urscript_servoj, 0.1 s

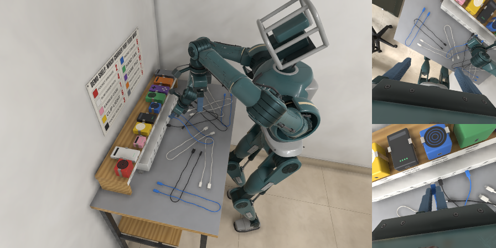R joints 94 33 -114 107 -126 75 -71, 512 -163 133, 48 -20 -86, -40 -91 -1, 11. L joints 137 28 -105 92 -49 97 -119, 404 103 464, 0 0 -100, 0 -100 0, 110. Torso joints 423. Base. Camera 502 833 1060, -5 -70 -71, -100 8 -1
servoj([1.6320, 0.5753, -1.9949, 1.8745, -2.1998, 1.3092, -1.2396]) # right
rq_move(228) # right
servoj([2.3836, 0.4820, -1.8306, 1.6020, -0.8578, 1.6984, -2.0694]) # left
rq_move(0) # left
set_torso([0.423])
set_base([0.000, 0.000, 0.0000])

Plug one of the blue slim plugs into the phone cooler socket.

servoj([1.6893, 0.7093, -2.0121, 1.9414, -2.1975, 1.2471, -1.3912]) # right
rq_move(255) # right
servoj([2.3820, 0.4820, -1.8317, 1.5996, -0.8593, 1.6989, -2.0721]) # left
